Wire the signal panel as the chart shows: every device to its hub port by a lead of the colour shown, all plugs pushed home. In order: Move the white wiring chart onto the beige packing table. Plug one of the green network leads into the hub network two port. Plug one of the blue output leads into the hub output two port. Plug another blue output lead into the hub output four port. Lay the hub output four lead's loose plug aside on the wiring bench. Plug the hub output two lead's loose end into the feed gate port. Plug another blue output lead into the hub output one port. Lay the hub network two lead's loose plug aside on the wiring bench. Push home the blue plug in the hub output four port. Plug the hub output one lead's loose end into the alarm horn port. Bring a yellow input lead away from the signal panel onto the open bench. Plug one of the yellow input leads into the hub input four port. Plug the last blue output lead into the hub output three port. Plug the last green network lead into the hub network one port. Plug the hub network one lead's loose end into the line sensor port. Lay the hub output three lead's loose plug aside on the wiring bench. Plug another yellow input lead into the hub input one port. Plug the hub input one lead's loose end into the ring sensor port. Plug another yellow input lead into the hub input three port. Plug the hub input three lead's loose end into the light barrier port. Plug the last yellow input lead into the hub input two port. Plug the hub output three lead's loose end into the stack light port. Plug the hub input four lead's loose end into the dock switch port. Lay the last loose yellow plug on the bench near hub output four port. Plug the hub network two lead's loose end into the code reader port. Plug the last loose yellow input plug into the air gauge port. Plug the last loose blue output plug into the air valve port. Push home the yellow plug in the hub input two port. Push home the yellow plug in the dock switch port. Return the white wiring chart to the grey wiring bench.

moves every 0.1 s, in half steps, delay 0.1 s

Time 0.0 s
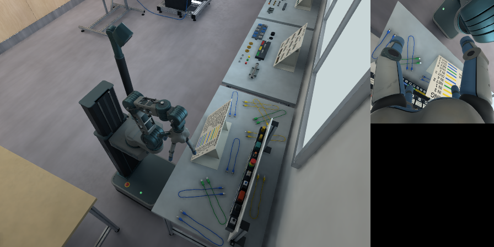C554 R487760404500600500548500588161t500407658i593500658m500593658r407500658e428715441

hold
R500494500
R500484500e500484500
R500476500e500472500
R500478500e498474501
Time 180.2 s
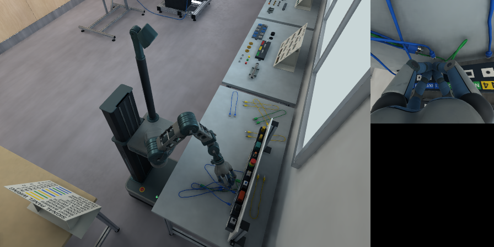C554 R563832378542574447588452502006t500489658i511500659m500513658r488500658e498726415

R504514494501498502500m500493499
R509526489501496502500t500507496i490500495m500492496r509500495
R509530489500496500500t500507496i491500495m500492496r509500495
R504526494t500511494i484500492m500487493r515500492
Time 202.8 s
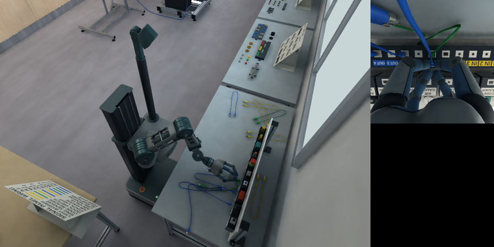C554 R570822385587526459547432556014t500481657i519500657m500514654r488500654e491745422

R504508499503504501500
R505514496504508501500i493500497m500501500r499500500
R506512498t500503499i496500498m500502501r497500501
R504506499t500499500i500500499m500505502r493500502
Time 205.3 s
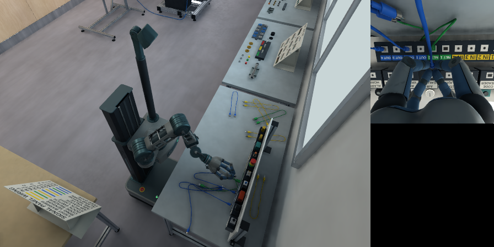C554 R564816387586527457549431553012t500481657i520500658m500512654r488500654e486738424

R461404509497498497500e428422486
R463400502496498495500e413426472
R463400496
R463400489499498496500
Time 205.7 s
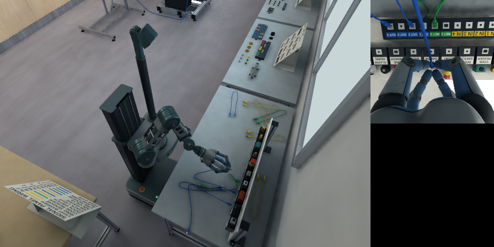C554 R555795389587525457547431555012t500481657i520500658m500512654r488500654e471722422

R463402483497498497500e382448451
R461406473497498497500e369462455
R457408466499498496500e365472463
R455416454e364482471
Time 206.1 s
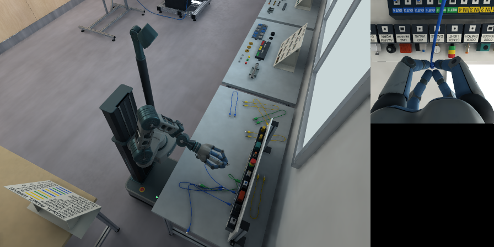C554 R547775385588523458545431557012t500481657i520500658m500512654r488500654e447710412

R451426440e370492484
R445442430501500502500e385500502
R445458423501500504500e410502528
R447478416501498504500e448500540
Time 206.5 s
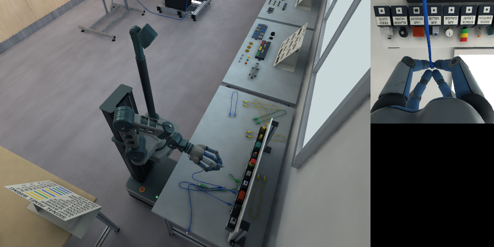C554 R536759373588522458545431557012t500481657i520500658m500512654r488500654e420708409

R448498412501498504500e484498533
R455522410504498507500
R463544413506498511500
R472560421506500513500
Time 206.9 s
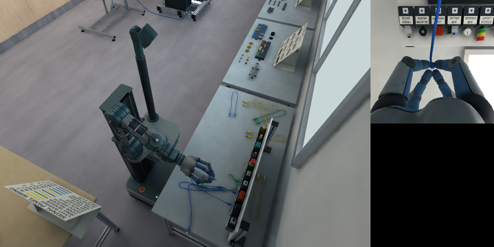C554 R525759355587526459547432556012t500481657i520500658m500512654r488500654e415707415

R480572427506500513500
R491580435506500513500
R499586441506500513500
R512590448507502515500t500505498i490500495
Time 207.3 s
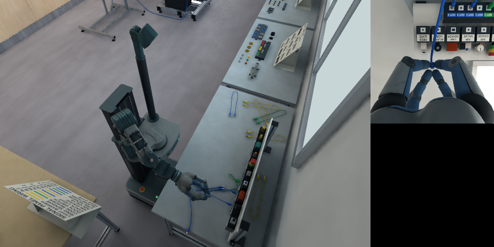C554 R521773339584536460553434553012t500481657i520500658m500512654r488500654e424708404

R523590450508504518500
R537588458511506520500
R547582463511508522500
R556568465509510522500
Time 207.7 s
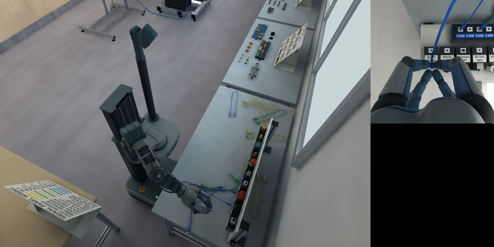C554 R525793328579549462562438548012t500480657i519500657m500512654r488500654e437713389

R559552470508508518500
R553532476
R542514482501502504500
R524504490
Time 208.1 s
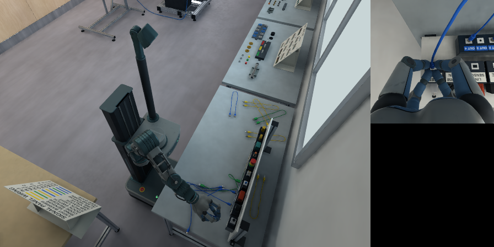C554 R537805321571560462571443541012t500480657i519500657m500512654r488500654e451717381

hold
hold
hold
hold
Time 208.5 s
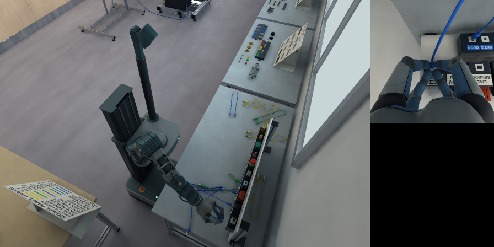C554 R540806320570560462571443541012t500480657i519500657m500512654r488500654e454718380

hold
hold
hold
hold
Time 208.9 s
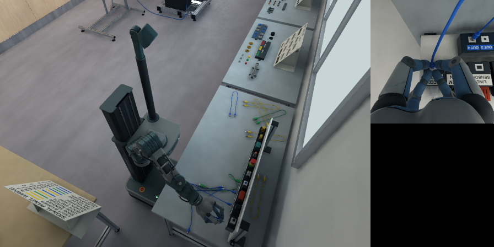C554 R540806320570560462571443541012t500480657i519500657m500512654r488500654e454718380

R508498497501496504500t500508497i486500494m500495498r505500498
R513498496503490508500t500516492i474500485m500484490r516500490
R513500496t500525485i462500473m500472479r528500479
R507500496501496502500
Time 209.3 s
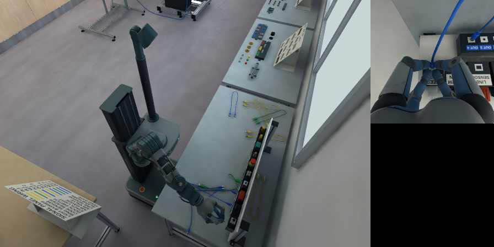C554 R541806320570562464571445543010t500481657i519500657m500510653r490500653e455719379

Rt500523486i464500475m500476482r524500482
Ri464500474
Rt500523486i463500473m500475481r525500481
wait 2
R503500497
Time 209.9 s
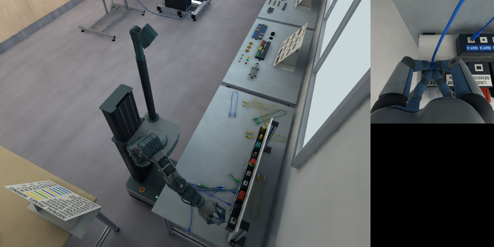C554 R542806319570563466571445544007t500482656i518500657m500508652r491500652e455719378

R505500496
R507500496
R509500495
R511498496
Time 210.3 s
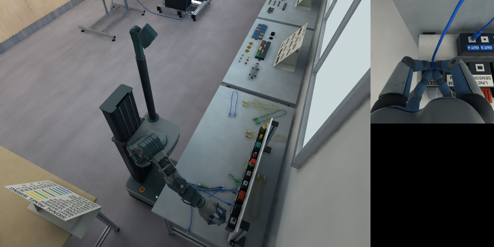C554 R543806319570563466571445544007t500482656i518500657m500508652r491500652e456719378

R513496496
R518496496t500524486i462500472m500474480r526500480
R522496495
R525494494
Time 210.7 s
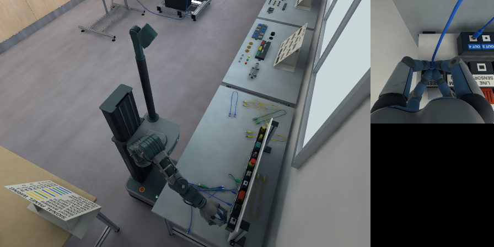C554 R544806318569564466572445544007t500482656i518500657m500508652r491500652e457720377

R527494493
R523496494
Rt500525485
R520494497
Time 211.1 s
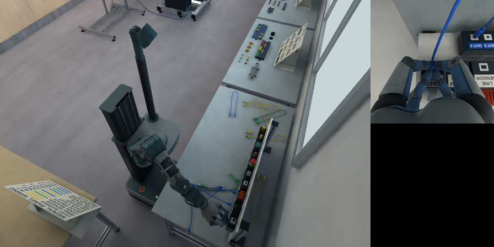C554 R546806317569564466572446543007t500482656i518500657m500508652r491500652e459720377

hold
hold
R514496497t500520489i470500481m500480485r521500485e496506501
R506498500t500507497i489500495m500493496r507500496
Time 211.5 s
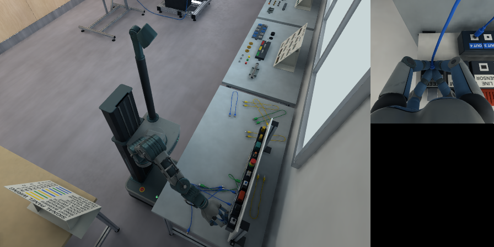C554 R546806317568565466572446543007t500482656i518500657m500508652r491500652e459720377

R502498499t500499500i501500500m500501500r499500500
R501498502t500497500i503500500m500503500r497500500
Rt500496500i504500500m500504500r496500500
R501502502t500495500i505500500m500509502r491500502
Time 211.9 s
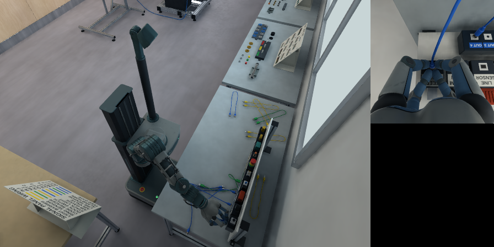C554 R546805317569563466571445544013t500479657i521500657m500511653r489500653e457721377

R499502503t500494500i506500500m500511504r489500504
R494500502i503500500m500513505r486500505
R493498504t500499500m500514505r486500505
R490496508m500514504r486500504
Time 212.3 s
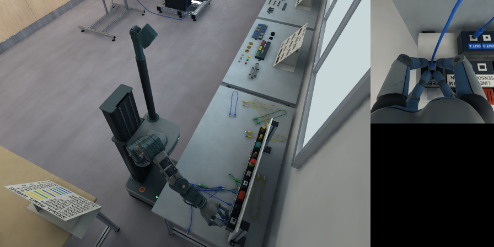C554 R545806318570563466571445544026t500473657i526500657m500518654r482500655e457721377

R482492510m500512503r488500503
R473488513m500508502r492500502
R460488526m500499500r501500500
R452486539m500495499r505500499
